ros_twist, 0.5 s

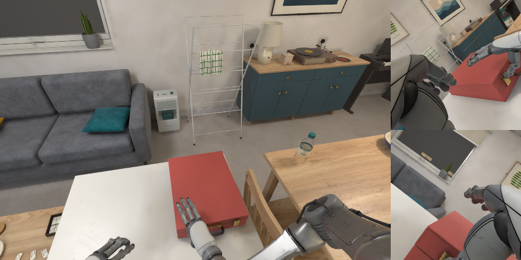R 451 -64 96, 61 15 -78, 75 18 63, 104, tips 14 22 134, 28 146 115, 6 153 121, -16 147 115. L 339 161 203, 32 -27 -91, -69 59 -42, 104, tips 9 10 133, 25 -113 135, 7 -113 136, -12 -113 132. Base. Head -13 40. Camera 135 -18 850, 75 -17 -64, -23 -97 0

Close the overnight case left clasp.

right_twist: {linear: {x: -0.024, y: -0.005, z: 0.004}, angular: {x: 0.00, y: 0.01, z: 0.00}}
right_gripper: {position: 0.091}
right_thumb: {thumb_x: -0.010, thumb_y: -0.058, thumb_z: -0.002}
right_index: {index_x: -0.005, index_y: -0.090, index_z: 0.042}
right_middle: {middle_x: 0.002, middle_y: -0.093, middle_z: 0.030}
right_ring: {ring_x: 0.010, ring_y: -0.082, ring_z: 0.032}
left_twist: {linear: {x: -0.001, y: -0.001, z: -0.001}, angular: {x: 0.00, y: 0.00, z: 0.00}}
left_gripper: {position: 0.103}
left_thumb: {thumb_x: 0.000, thumb_y: 0.000, thumb_z: 0.000}
left_index: {index_x: 0.000, index_y: 0.000, index_z: 0.000}
left_middle: {middle_x: 0.000, middle_y: 0.000, middle_z: 0.000}
left_ring: {ring_x: 0.000, ring_y: 0.000, ring_z: 0.000}
cmd_vel: {linear: {x: 0.000, y: 0.000}, angular: {z: 0.000}}
head: {pan: 0.00, tilt: 0.00}
